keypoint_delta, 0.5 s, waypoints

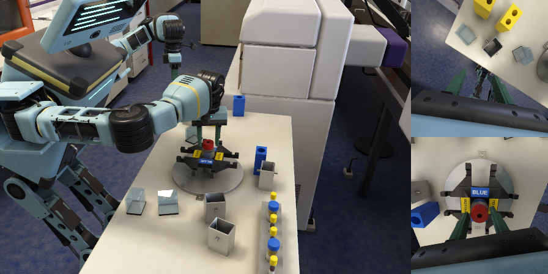R 17 598 956, -1 100 0, -100 -1 -9, 46. L -121 533 1337, 0 100 0, 18 0 -98, 59. Base. Camera 727, 1 52 86, 100 -1 0

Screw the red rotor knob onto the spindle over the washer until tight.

R500501499458499557541500446 L500500500 B500500500
